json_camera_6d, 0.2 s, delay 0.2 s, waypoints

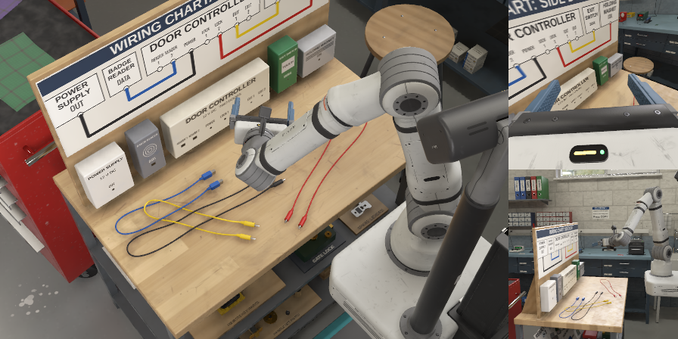R 22 -145 1515, 8 -65 76, 100 8 -3, 110. Base. Camera 1517, -3 -58 -81
{"arm": {"position": [0.022, -0.145, 1.515], "rotation": [0.043, -0.756, -0.654, 0.996, 0.083, -0.031], "gripper": 0.110}, "base": [0.000, 0.000, 0.000]}

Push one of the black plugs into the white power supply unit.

{"arm": {"position": [0.028, -0.115, 1.575], "rotation": [0.113, -0.798, -0.592, 0.959, 0.243, -0.144], "gripper": 0.056}, "base": [0.000, 0.000, 0.000]}
